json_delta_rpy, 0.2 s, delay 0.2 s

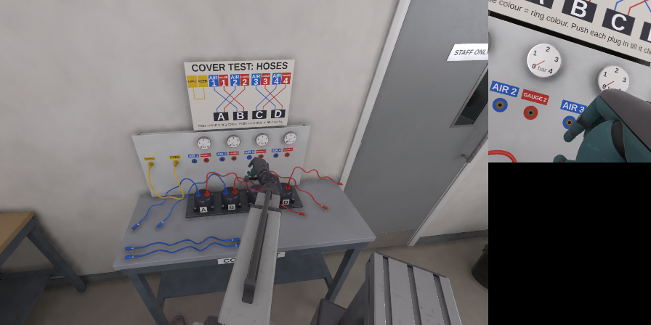R 328 -671 1070, 61 -34 -71, 22 -79 57, 5, tips 15 30 122, 16 65 123, 6 36 87, -8 31 78, -18 32 70. Base. Head -64 35. Camera -10 90 1696, 35 -74 -58, -90 -43 0

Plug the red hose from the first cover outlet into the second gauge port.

{"arm": {"position": {"x": 0.1, "y": -3.5, "z": -4.3}, "rotation": {"roll": -1.2, "pitch": 4.3, "yaw": 3.3}}}
